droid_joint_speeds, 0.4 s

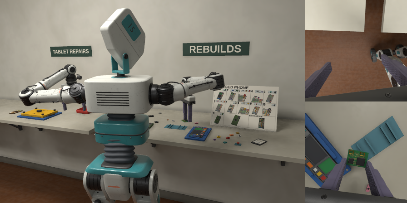R joints 101 55 -107 98 -85 82 -84, 478 -305 68, 0 0 -100, 82 57 0, 50. L joints 135 98 -108 130 103 -114 35, 269 410 179, 0 0 -100, 0 -100 0, 128. Torso joints 389. Base. Camera -1215 -477 616, 94 23 -24, 23 -97 -4

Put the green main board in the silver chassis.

[0.05, 0.25, -0.05, 0.16, -0.05, 0.01, 1.98, 0.65, 0.00, 0.01, -0.01, 0.00, -0.01, 0.01, 0.00, 0.00, 0.003, 0.000, 0.000, 0.000]
